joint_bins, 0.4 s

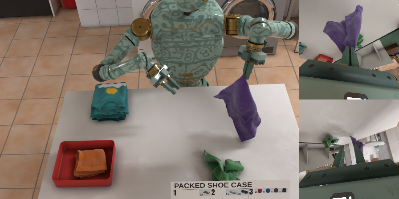R joints 64 47 -40 137 -133 80 172, 469 -73 180, 41 71 -57, -87 49 0, 29. L joints 128 47 -79 92 142 -118 33, 567 229 335, 33 -21 -92, 80 58 15, 3. Torso joints 208. Base. Camera 1807 -70 1455, -71 -7 -71, -2 100 -8

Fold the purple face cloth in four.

128 128 128 128 128 128 128 67 134 119 147 127 128 129 99 0 128 128 128 128
